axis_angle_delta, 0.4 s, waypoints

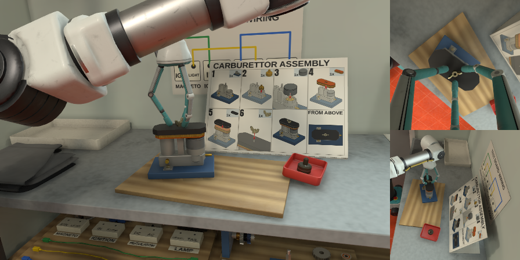R 422 -333 149, 0 0 -100, 26 -96 0, 34, tips 0 -23 199, 20 12 199, -20 12 200. Base. Camera -323 -539 370, 93 21 -31, 20 -98 -6

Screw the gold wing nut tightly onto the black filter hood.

position: 0.0 0.0 0.0; rotation: 0.00 0.00 1.00 63.5; gripper: 2.6; thumb: 0.0 0.5 0.0; index: -0.4 -0.3 0.0; middle: 0.6 -0.2 0.0
base: 0.0 0.0 0.0
